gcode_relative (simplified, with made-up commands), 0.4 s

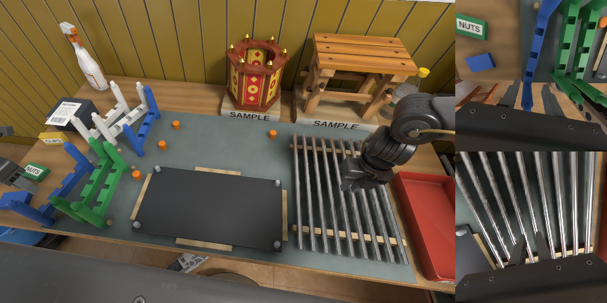R 469 -305 118, 0 0 -100, 1 -100 0, 20. L 307 593 177, -1 -5 -100, -18 -98 5, 44. Base. Head 9 54. Camera 122 11 717, 58 9 -81, 15 -99 0

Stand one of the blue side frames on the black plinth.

T2 G91 G1 X23.1 Y-4.1 Z-23.3
